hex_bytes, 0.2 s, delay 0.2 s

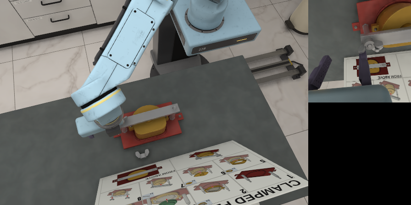R -99 591 183, 1 100 1, 94 -1 34, 60. Camera 708, 1 92 39, 100 -1 0

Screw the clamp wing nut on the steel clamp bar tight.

8688FE8018047FC8FC2B3
